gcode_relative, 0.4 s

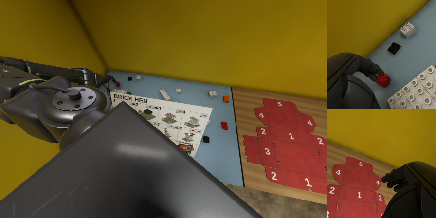R 460 -332 1263, 0 0 -100, 100 0 0, 81, tips 13 -10 103, 18 89 104, 3 90 105, -11 90 102, -24 88 86. L 244 592 925, 1 -1 -100, -86 -52 0, 73, tips 14 3 105, 19 -83 105, 5 -83 105, -9 -34 55, -18 -33 50. Base. Head 40 61. Camera 100 42 1488, 37 31 -88, 65 -76 0

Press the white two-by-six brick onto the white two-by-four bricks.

T1 G91 G1 X0.6 Y0.7 Z0.0
T2 G91 G1 X23.4 Y-28.1 Z0.3 A0.1 B-0.2 C-5.7 S67.0
T2 M100 (thumb) -0.6 -5.0 -0.1
T2 M100 (index) 0.1 5.5 0.0
T2 M100 (middle) 0.0 6.2 0.0
